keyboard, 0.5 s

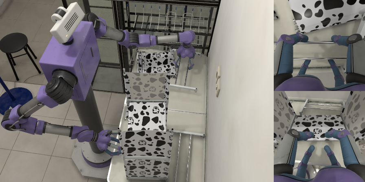R -154 1639 792, 85 53 -4, -41 60 -69, 60, tips 0 -40 179, 40 0 179, 0 40 178, -40 0 179. L 304 1661 1500, -1 100 -1, -52 0 85, 112, tips 0 67 179, 65 2 179, -1 -65 179, -65 0 179. Camera 1743, -3 80 60, 100 4 0

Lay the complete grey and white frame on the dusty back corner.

L> d34 f14 w29 x15
